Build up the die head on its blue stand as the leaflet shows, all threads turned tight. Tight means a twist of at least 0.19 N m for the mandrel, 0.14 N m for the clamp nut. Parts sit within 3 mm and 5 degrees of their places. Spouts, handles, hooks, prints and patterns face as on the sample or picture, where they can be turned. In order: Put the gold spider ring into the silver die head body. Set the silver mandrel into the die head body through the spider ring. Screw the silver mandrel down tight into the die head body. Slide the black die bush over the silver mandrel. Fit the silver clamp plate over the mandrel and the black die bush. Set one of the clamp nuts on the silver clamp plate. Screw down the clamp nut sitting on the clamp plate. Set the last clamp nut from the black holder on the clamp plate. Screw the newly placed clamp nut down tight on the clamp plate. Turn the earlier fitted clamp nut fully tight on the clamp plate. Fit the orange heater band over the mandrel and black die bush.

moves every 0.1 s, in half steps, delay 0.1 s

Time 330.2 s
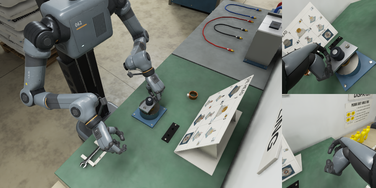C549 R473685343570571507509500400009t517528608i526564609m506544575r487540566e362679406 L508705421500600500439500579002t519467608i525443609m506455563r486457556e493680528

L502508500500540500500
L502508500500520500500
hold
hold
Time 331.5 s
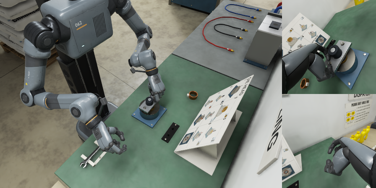C549 R474685343570571507509500400009t517528608i526564609m506544575r487540566e362679406 L508705421500600499454501589010t519473607i525436608m506456566r487458559e497678531

Lt497503501m500500506r500502506
Lt498500500i500499500m500501506r500501506
Lt500496499i500505499m500501503r500500503
Lt501489497i499511496m500500499r500499499
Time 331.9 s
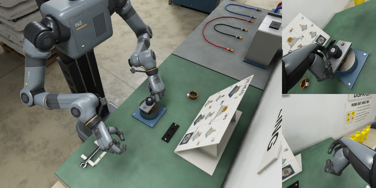C549 R474685343570571507509500400009t517528608i526564609m506544575r487540566e362679406 L508705421500600500454501589011t517473607i526435608m506456574r487460566e497678531

Lt502483494i499515493m500500497r500500497
Lm500500497r500500497
L500500500500502500500t500504501i501493503m500500503r500500503
L502500498500506500500t500505502i501492504
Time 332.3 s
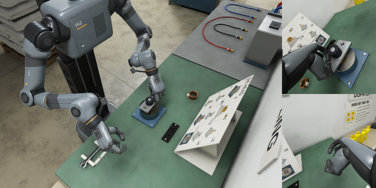C549 R474685343570571507509500400009t517528608i526564609m506544575r487540566e362679406 L508705421500600500454500589002t518467606i525441606m506456571r487460563e497678531

L502496498500512500500t500506502i501492504r500500503
L502490500500520500500
L500486500500528500500t499501500
L502482500500534502500t500499500i500501500
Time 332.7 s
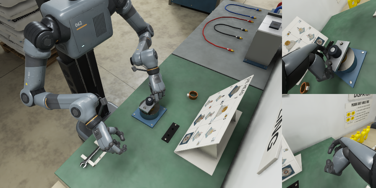C549 R474685343570571507509500400009t517528608i526564609m506544575r487540566e362679406 L508703421501600500468501595012t517473608i526433610m506456574r487460567e500675532

L502480500502536502500i500502499
L502478500500538500500i500502499
L500478500500538500500i500502499
L502478500500538502500
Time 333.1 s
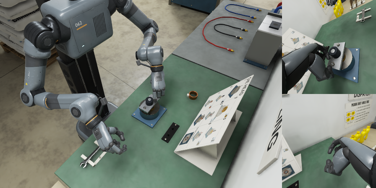C549 R474685343570571507509500400009t517528608i526564609m506544575r487540566e362679406 L508699421501600500495500600010t517472608i526435609m506456574r487460567e508669533

L502478500500538502500
L500480498500538500500
L498480496502538500500
L496484496502538502500
